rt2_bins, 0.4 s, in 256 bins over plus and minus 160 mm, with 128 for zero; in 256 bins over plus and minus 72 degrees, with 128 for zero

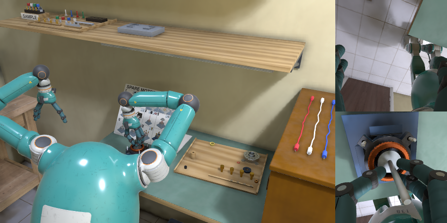R 382 -62 973, -3 -17 -98, -28 -94 17, 12, tips 0 -16 145, 12 16 147, -12 10 145. L 320 341 1095, 0 0 -100, 0 -100 0, 126, tips 0 75 145, 12 -74 147, -12 -74 147. Camera -834 -500 1815, 86 20 -46, 22 -98 0

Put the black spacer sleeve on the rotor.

0 128 128 138 128 128 128 211 128 128 128 128 127 128 128 129 128 128 128 128 128 128 128 0 128 128 128 128 128 128 128 128 128
